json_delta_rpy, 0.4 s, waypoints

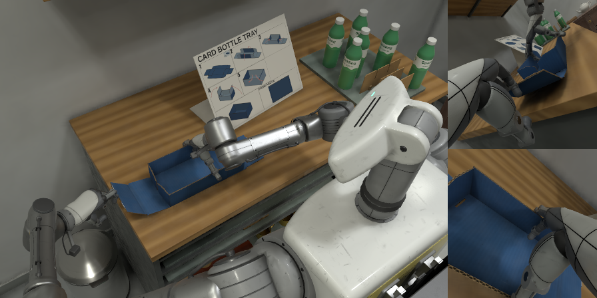R 619 -8 48, -14 0 -99, 99 -4 -14, 104, tips 6 -33 121, 27 150 109, 6 108 136, -19 149 111. L 633 308 43, 18 -48 -86, -30 80 -52, 24, tips 15 -23 122, 17 -78 123, 7 -47 81, -11 -43 71. Base. Camera -124 428 1115, 54 -38 -75, -56 -83 1

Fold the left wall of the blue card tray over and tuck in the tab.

{"right": {"position": {"x": -2.4, "y": 1.1, "z": -11.6}, "rotation": {"roll": 0.0, "pitch": 1.1, "yaw": 0.3}, "thumb": {"thumb_x": 0.0, "thumb_y": 4.9, "thumb_z": 3.1}, "index": {"index_x": -0.2, "index_y": -7.4, "index_z": 6.8}, "middle": {"middle_x": 1.8, "middle_y": 7.2, "middle_z": -2.0}, "ring": {"ring_x": 0.5, "ring_y": -7.4, "ring_z": 6.4}}, "left": {"position": {"x": 1.7, "y": -54.7, "z": 29.3}, "rotation": {"roll": 0.4, "pitch": 0.5, "yaw": -6.5}, "thumb": {"thumb_x": 0.2, "thumb_y": -0.1, "thumb_z": 0.1}, "index": {"index_x": 0.2, "index_y": -1.3, "index_z": 0.7}, "middle": {"middle_x": 0.0, "middle_y": 0.0, "middle_z": 0.1}, "ring": {"ring_x": 0.0, "ring_y": 0.0, "ring_z": -0.3}}, "base": {"forward": 0.0, "left": -0.1, "turn_left": 0.0}}
